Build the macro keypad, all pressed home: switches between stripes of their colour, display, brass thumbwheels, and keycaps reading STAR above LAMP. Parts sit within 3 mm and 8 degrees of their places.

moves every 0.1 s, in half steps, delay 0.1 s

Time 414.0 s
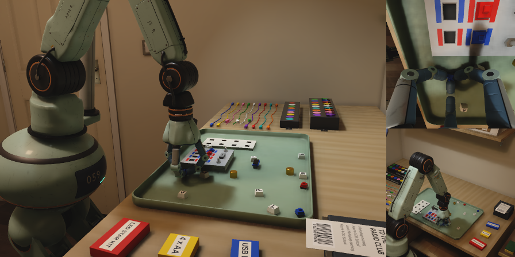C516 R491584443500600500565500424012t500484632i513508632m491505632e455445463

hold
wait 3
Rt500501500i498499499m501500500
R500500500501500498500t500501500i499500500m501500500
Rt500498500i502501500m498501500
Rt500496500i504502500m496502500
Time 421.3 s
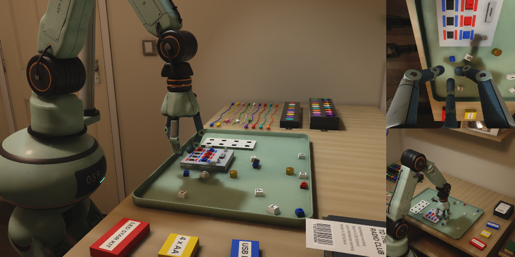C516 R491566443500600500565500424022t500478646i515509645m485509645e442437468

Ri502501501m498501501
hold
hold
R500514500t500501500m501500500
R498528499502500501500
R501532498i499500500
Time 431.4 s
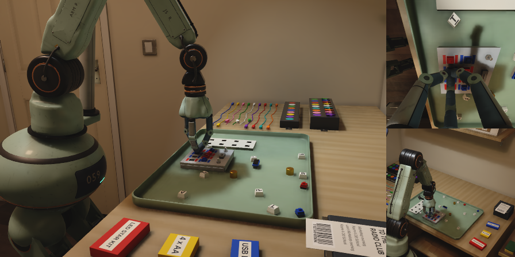C516 R501575472500600500566500425000t500494647i506503647m493504647e452441476

R500514500
hold
Rt500507497
hold
R500512500
R500502500
R500490500
R501484498
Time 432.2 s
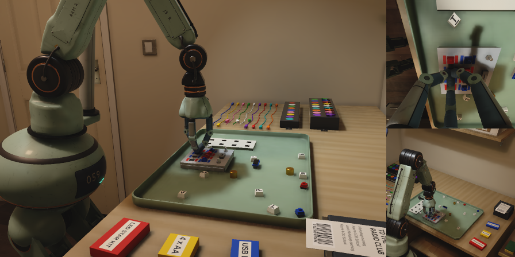C516 R501575472500600501566500425000t500494647i505503647m493504647e452441476

R502482494
R513486477500498500500t500502498i496498497m504497497
R525492456500494500500t500492499i506503499m495502499
R543498429500492500500t500486499i512506499m489506499
R556500406500490500500t500487500i512506500m489506500
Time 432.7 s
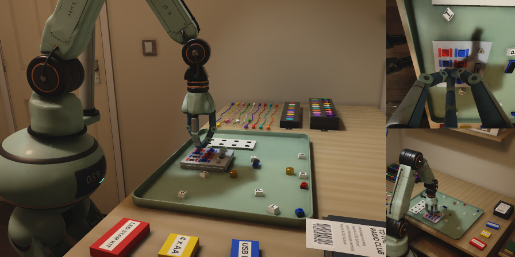C516 R504571467500600501567500426000t500492647i507504647m493504647e451440475

R563502391500486500500t500491500
R567502384497486500500
R571500382497486500500
R569500384498486499500
R569500384498486499500
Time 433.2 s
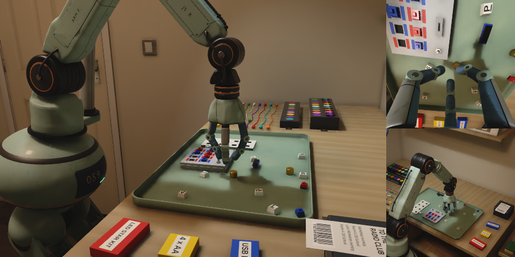C516 R521571438500600501576501435026t500479646i518510647m482510647e462451462

R571500382498486499500
R571502382498486499500
R568504385498486499500
R562514399498486499500
R554522412498488499500
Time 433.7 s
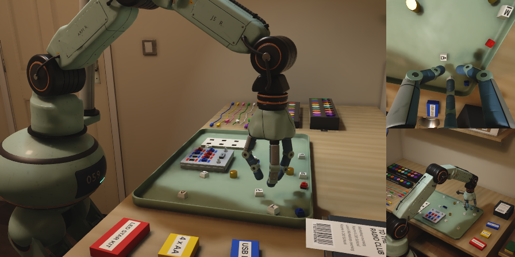C516 R540572405500600501584501446026t500479646i519510647m482510647e474472446

R538524438
R523520462498496499500
R511510483
hold
R502500501498500499500
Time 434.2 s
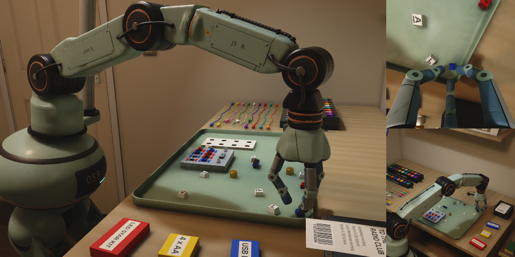C516 R549576390500600501587501452026t500479646i519510647m482510647e480493437

hold
hold
R500500500
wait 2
Rt500505500i495497500m505498500
hold
R502500501t500505500i495497500m505497500
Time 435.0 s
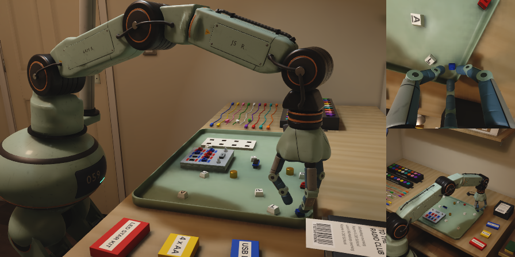C516 R549577390500600500587500452025t500479646i518510647m482510647e480492437

R503502503t500505500i494497499m505497499
R502502504t500505500i495497500m505497500
R502502504t500505500i495497500
R502502504t500505500i495498500m504498500
R502504501t500505500i495497500m505497500
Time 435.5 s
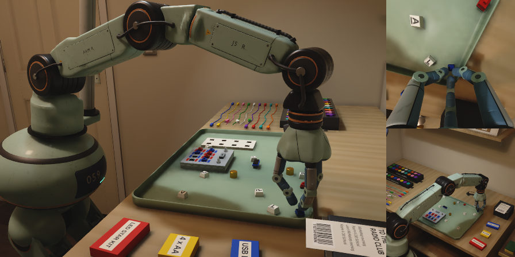C516 R550577391500600500587500452008t500488647i510506647m490506647e480492438

R502506501t500505500i495497500m505497500
R502506501t500505500m505497500
R502508501t500503498i495497497m505497497
R500508500t500505498i492496496m507496496
R500506500t500506497
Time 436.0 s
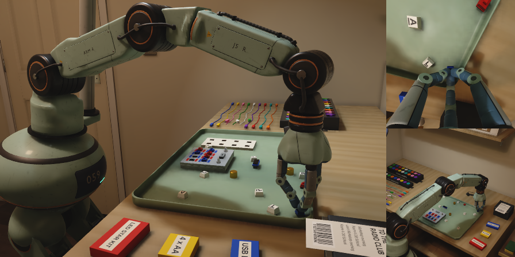C516 R550578391500600500587500452000t500492648i507504648m493504648e480493438

R499504502t500507497i491495495m508495495
R498504506t500507497i490495495m509495495
R494504511
R489504522
R486504533
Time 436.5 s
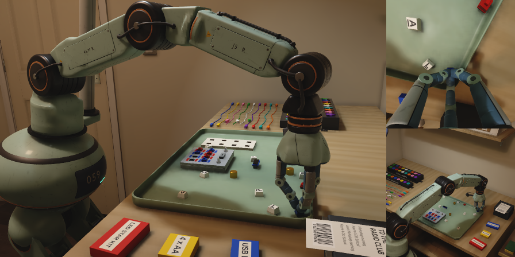C516 R550579392501600500587500451000t500495646i504504647m494504647e480491438

R482506537i491493494m509494495
R484508536m508494496
R487506525t500507496m509494495
R495500516t500508496i489493493m511493494
R498492509t500509495i488492492m512493493
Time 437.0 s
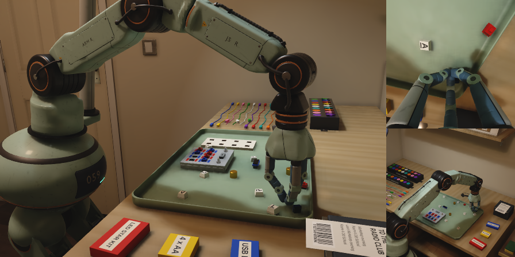C516 R546579400500600500587500451000t500494647i506504648m494504648e478482443

R500486503i487492491m512493492
R500488497t500504497i493496494m507496495
R501492496t500493499i504502497m496502498
R501494493t500486500i512507499m488507500
R499494492t500486500i512507500m488507500
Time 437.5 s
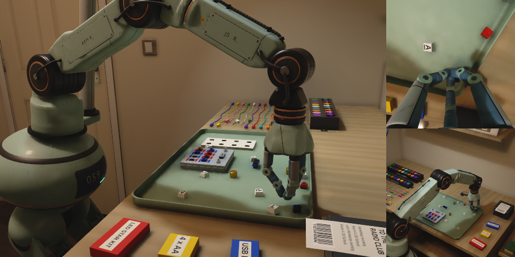C516 R546577401500600500587500451000t500492646i507504647m493504647e478480443

R499498492
hold
R500502497t500499500
hold
hold
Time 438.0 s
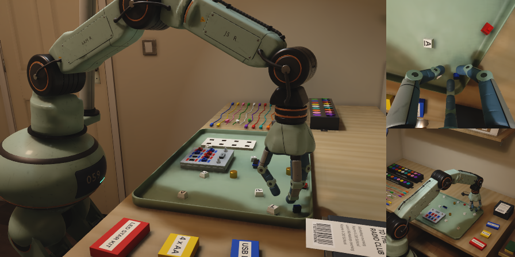C516 R546577399500600500587500451027t500478646i518511647m481511647e478481442

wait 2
R501498498499498502500
R501496498
R505496494
R509498489
R514502483
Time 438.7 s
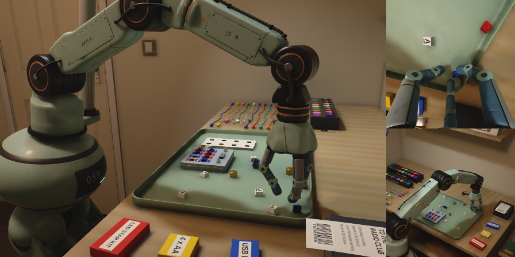C516 R546576398500600500588500452027t500478647i518511647m481511647e478482442

R516504480
R512504482
R507502488
hold
hold
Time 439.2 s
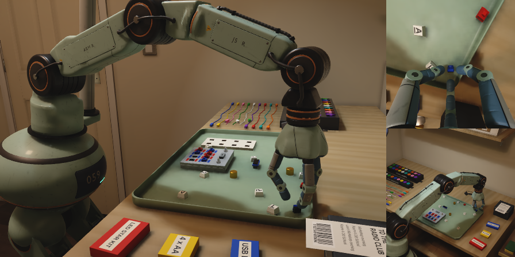C516 R549577394499600500588500452027t500478647i518511647m481511647e480489440

hold
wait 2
Rt500505500i495497500m505497500
R500500500500500497500
Rt500505500i495497500
Rt500505500i495497500m505497500
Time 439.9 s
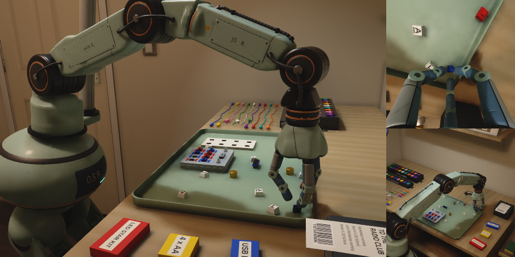C516 R550576394501600500588499452019t500482647i515509647m485509647e480488440

R500502500t500505500i495497500m505497500
Rt500505500i495497500m505497500
R500504500t500505500i495497499m505497499
R500504500t500505500i495497499m505497499
R500506500t500505500i495497500m505497500
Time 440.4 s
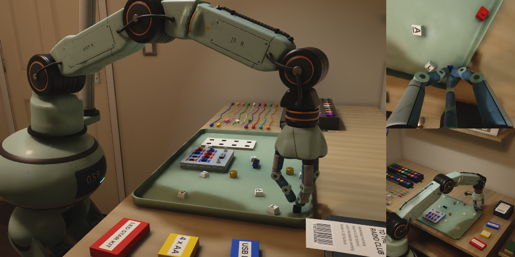C516 R550577394501600500588499452004t500490647i508505647m491505647e480488440

R500506500t500505500m504498500
R500508500t500502499i497498499m503499499
R500508500t500505497i493496496m506497496
R500506500t500506497m507496496
R500506500t500509496i490494494m510494494
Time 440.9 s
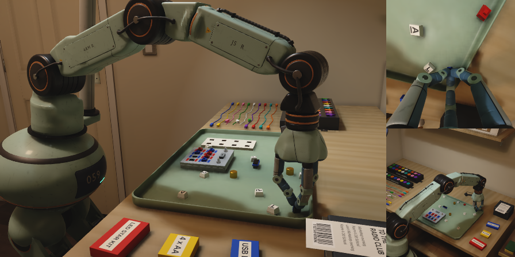C516 R550578394501600500588499452000t500492647i506504647m493504647e480489439

R499506504t500511495i486492492m513493493
R497506510
R492506519
R488506527
R488508524m512492493
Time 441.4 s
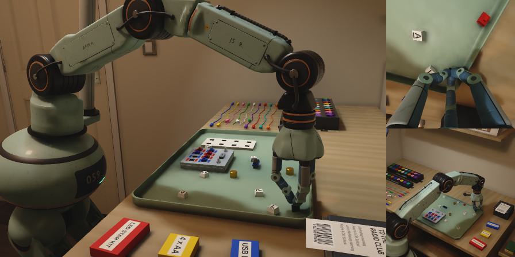C516 R549578397501600499588499452000t500493647i506504648m495504647e479486441

R491506514t500508496i489493493m510493494
R495498506t500507497i490494494m508495495
R499490502m509495495
R500490500t500502497i495497495m504498496
R501492496t500493499i505503498m495503499
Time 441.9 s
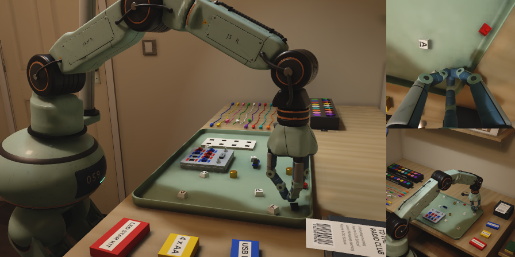C516 R547577400501600500588499452000t500493647i506503648m494504647e478482443

R501494493t500487499i511507499m488507499
R500496490t500487500i512507500
R501498493m491505501
R499500494
hold
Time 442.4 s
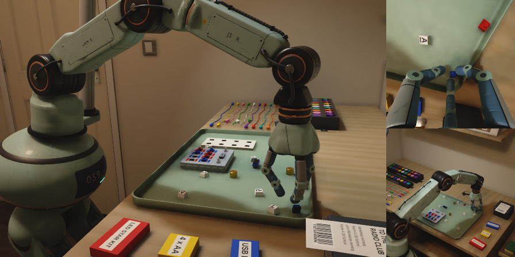C516 R547576398501600500588499452025t500479646i518510646m483510646e478483442

hold
hold
hold
hold
hold
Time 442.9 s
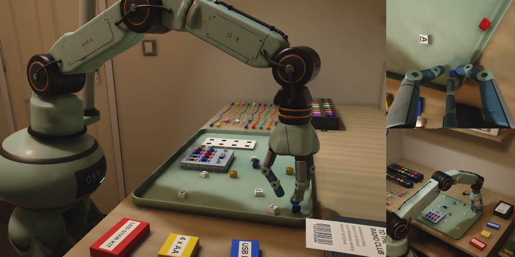C516 R547576398501600500588499452026t500478646i519511646m482510647e478483442

hold
R501500498500500503500t500503500i497498500m503498500
Rt500504500i496498500m504497500
R504502495t500504500i496498500m505497500
R504502493t500504500i496498500m505497500
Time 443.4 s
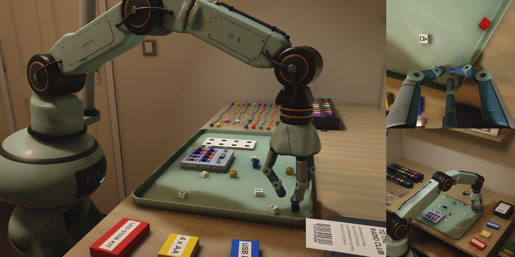C516 R548576397500600500588500452021t500481646i516509647m484509647e479484441

R505502491t500504500i496497500m505498500
R505502491t500504500i496497500m505498500
R505504491t500504500i496497500m505497500
R505504494t500504500i495498500m505497500
R504506495t500504501i495498500m505497500
